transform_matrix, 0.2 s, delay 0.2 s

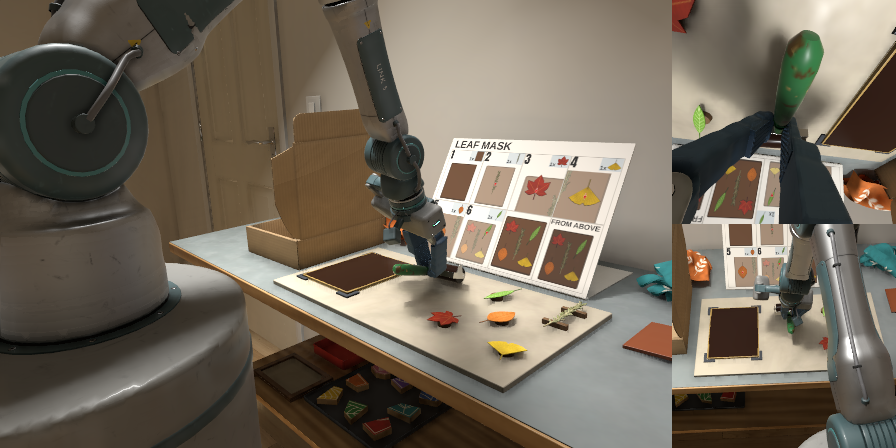R 637 -96 855, 40 -7 -92, 39 92 10, 14. Base. Camera -199 -444 1176, 81 54 -25, 54 -84 -6
matrix: -0.833 0.385 0.398 0.637 0.393 0.917 -0.067 -0.096 -0.390 0.101 -0.915 0.855; gripper: 0.014
base: 0.000 0.000 0.000

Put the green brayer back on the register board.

matrix: -0.683 0.352 0.640 0.633 0.363 0.924 -0.121 -0.094 -0.634 0.150 -0.759 0.836; gripper: 0.010
